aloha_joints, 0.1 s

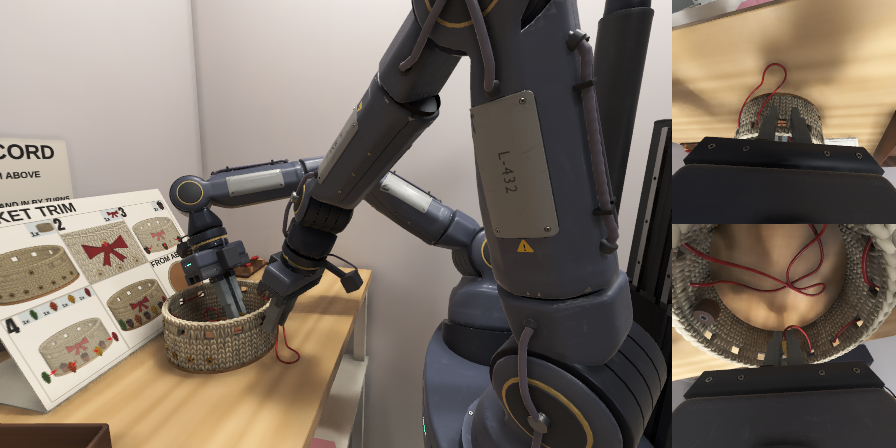R joints -13 63 22 50 -20 98 -129, 518 10 70, -41 11 -91, -27 -96 1, 7. L joints -38 23 -7 118 -42 31 47, 429 36 76, 41 -11 -91, 27 96 0, 19. Torso joints 402. Base. Camera 213 520 347, 22 -95 -20, -97 -23 1
[-0.668, 0.398, -0.122, 2.065, -0.735, 0.544, 0.828, 0.17, -0.224, 1.100, 0.392, 0.867, -0.344, 1.705, -2.260, 0.06, 0.402, 0.000, 0.000, 0.000]

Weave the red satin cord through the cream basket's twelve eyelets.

[-0.663, 0.412, -0.122, 2.051, -0.733, 0.540, 0.823, 0.17, -0.219, 1.070, 0.400, 0.937, -0.328, 1.670, -2.230, 0.00, 0.402, 0.000, 0.000, 0.000]
